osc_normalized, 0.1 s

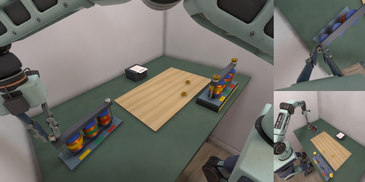R 524 430 961, 0 0 -100, -30 -95 0, 21. Base. Camera 130 384 1276, 64 -52 -57, -68 -73 -9

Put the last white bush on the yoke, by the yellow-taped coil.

[0.001, 0.001, -0.026, 0.000, 0.000, 0.000, 0.78, 0.000, 0.000, 0.000]
